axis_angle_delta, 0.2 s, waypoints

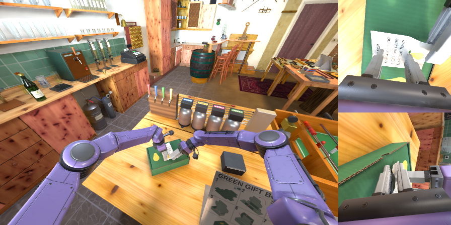R 501 -111 107, -12 83 -54, -7 54 84, 16. L 561 -71 95, 6 -24 -97, -99 -13 -3, 47. Base. Camera 133 -16 767, 77 -15 -62, -19 -98 0

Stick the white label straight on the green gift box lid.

right position: 0.1 -0.1 0.0; rotation: 0.98 -0.03 0.21 0.4; gripper: 1.6
left position: 0.1 0.1 -0.7; rotation: 0.89 -0.46 0.02 0.5; gripper: 4.7
base: 0.0 0.0 0.0
